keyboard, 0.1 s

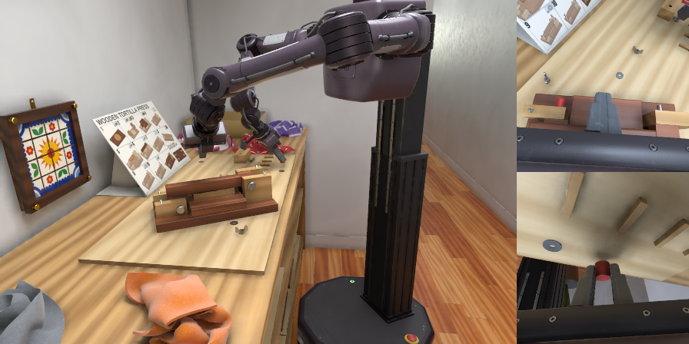R 75 414 1375, 53 82 19, -35 0 94, 19. L -173 280 1009, -22 71 67, 95 0 31, 0. Base. Camera 1279, -1 32 95, 100 4 0

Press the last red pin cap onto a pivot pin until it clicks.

R> a4 r12 s6 k2 q1 j1 x19 L> d22 s12
